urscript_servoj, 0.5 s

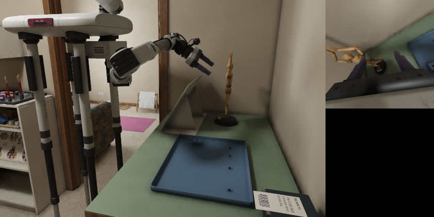R joints 66 103 -60 139 71 -76 -84, 686 72 343, 80 17 -57, -8 -92 -38, 80. Torso joints 669. Base. Camera 781 -1124 477, -26 92 -28, 96 27 -1
servoj([1.1590, 1.7953, -1.0431, 2.4216, 1.2414, -1.3313, -1.4603])
rq_move(70)
set_torso([0.669])
set_base([0.000, 0.000, 0.0000])

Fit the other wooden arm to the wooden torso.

servoj([1.1638, 1.7947, -1.0418, 2.4220, 1.2450, -1.3309, -1.4640])
set_base([0.000, 0.000, 0.0001])
